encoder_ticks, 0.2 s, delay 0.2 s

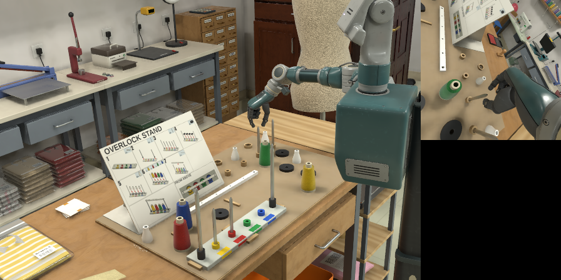R joints 66 68 -69 55 114 -59 -62, 582 -518 160, 5 -5 -100, 81 58 1, 13, tips 15 27 125, 15 66 126, 6 44 74, -10 40 66, -21 39 59. Torso joints 768. Base. Camera -174 1250 941, 44 -80 -40, -89 -46 -6
2795,2827,1263,2670,3347,1379,1341,13,15,27,125,15,66,126,6,44,74,-10,40,66,-21,39,59,768,0,0,2048

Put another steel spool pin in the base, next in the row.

2760,2812,1271,2650,3362,1402,1314,13,15,26,125,15,67,126,6,44,74,-10,40,66,-22,39,59,768,0,0,2048
